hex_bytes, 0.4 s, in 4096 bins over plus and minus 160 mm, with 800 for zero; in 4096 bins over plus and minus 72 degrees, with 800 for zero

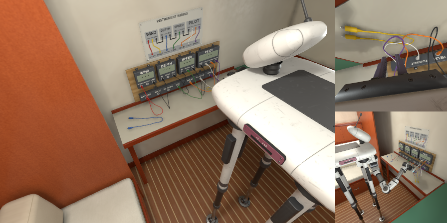R 366 806 1140, -21 73 65, -95 0 -31, 25. Base. Camera 1705, -7 68 73, 99 11 0

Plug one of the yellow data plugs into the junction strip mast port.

8E67717A3A37830A74C6D800800800
